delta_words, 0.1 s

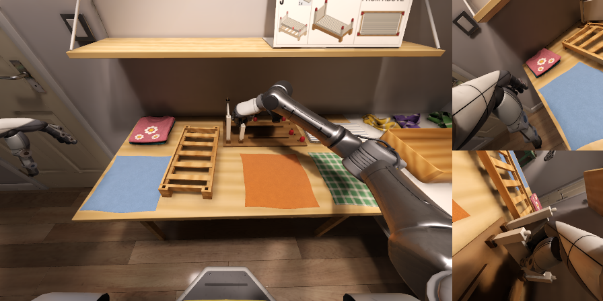R 71 421 606, -8 88 47, -100 -6 -5, 2, tips 17 40 134, 27 58 136, 7 59 135, -11 58 131. L -494 316 297, 0 100 0, 0 0 -100, 104, tips 9 10 133, 25 -112 135, 6 -113 135, -11 -113 131. Base. Head 0 45. Camera 1276, 0 71 70, 100 0 0

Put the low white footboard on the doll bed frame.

R up 6 tipaway 0 close 2t505536483i493480490m499491496r500494497 L right 0 tipaway 0 B500500500
